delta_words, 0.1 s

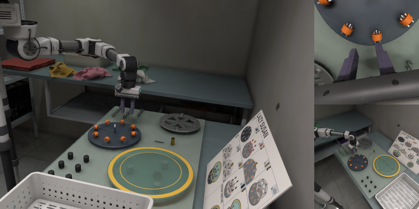R -106 473 1112, 0 100 0, -99 0 16, 32. Base. Camera 579, 2 36 93, 100 -7 0

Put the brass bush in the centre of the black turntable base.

R right 0 B505466524
